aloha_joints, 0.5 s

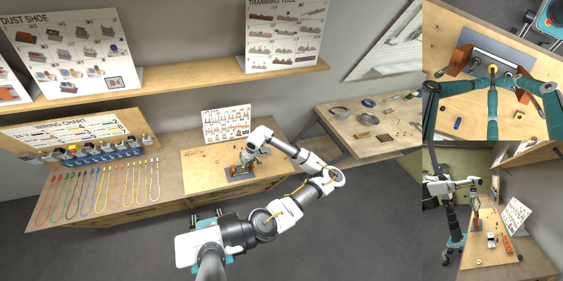R joints 83 78 -80 119 -90 94 138, 378 -321 186, -1 0 -100, 12 99 0, 8, tips 0 -11 199, 9 5 199, -9 5 199. Torso joints 436. Base. Camera 49 -26 1088, 53 -11 -84, -21 -98 -1
[1.455, 1.366, -1.394, 2.082, -1.566, 1.639, 2.406, 0.05, 0.000, -0.011, 0.199, 0.009, 0.005, 0.199, -0.009, 0.005, 0.199, 0.436, 0.000, 0.000, 0.000]

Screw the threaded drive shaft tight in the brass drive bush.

[1.421, 1.368, -1.356, 2.086, -1.573, 1.643, 1.163, 0.08, 0.000, -0.013, 0.199, 0.012, 0.007, 0.199, -0.011, 0.006, 0.199, 0.436, 0.000, 0.000, 0.000]
